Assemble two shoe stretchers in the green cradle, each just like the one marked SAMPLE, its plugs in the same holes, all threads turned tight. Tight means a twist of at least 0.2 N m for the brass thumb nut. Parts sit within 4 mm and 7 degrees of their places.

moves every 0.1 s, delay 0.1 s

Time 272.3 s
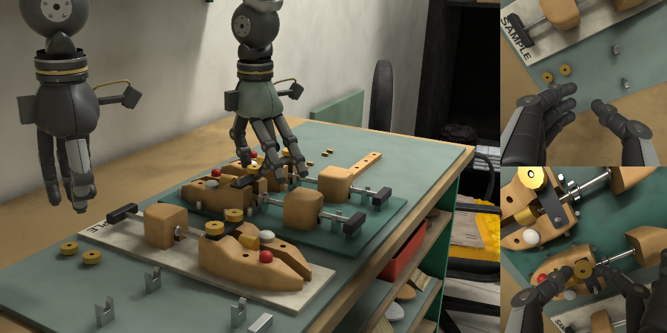C520 R501581480501600500567500426030t500475645i523600631m500523647r477598633e558467506 L443570417501600500548499412019t500519645i523482647m500482647r477482647e483474359

R501499500500447500500i500501499r500503498e499504500
R501500500500446500500r500503498
R502501501500447500500i500502498e499501498
R502501500500452500500i500504497r500501499e499505501
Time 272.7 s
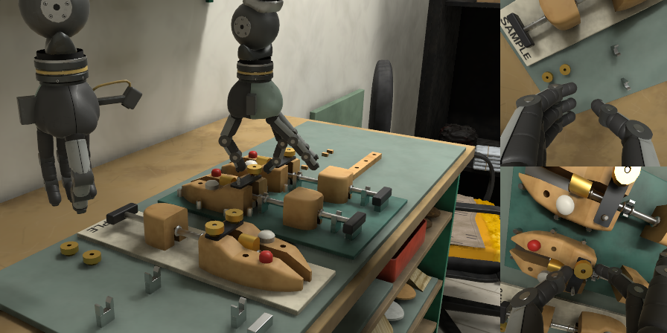C520 R501582480501600501600499497030t500475645i523600631m500523647r477602630e558466506 L443570417501600500548499412019t500519645i523482647m500482647r477482647e483474359

R502501500499462500500
R501500500500478501500e499502499
R501499500500493501500i500501499
R502499500500499500500
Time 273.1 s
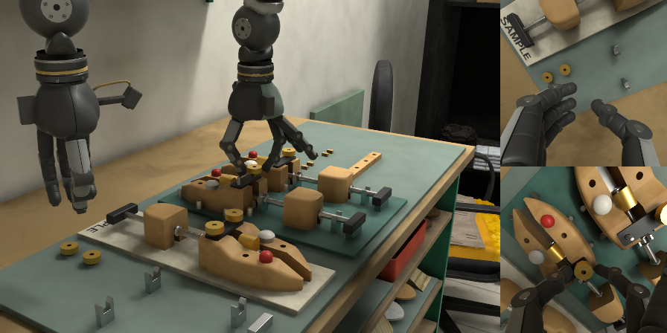C520 R501582480500600501591500542030t500475645i523603629m500523647r477602629e558467506 L443571417501600500548499412019t500519645i523482647m500482647r477482647e483474359

hold
Rt500502500m500498500
R501499501500502500500t500506500m500494500
R501499501500503500500
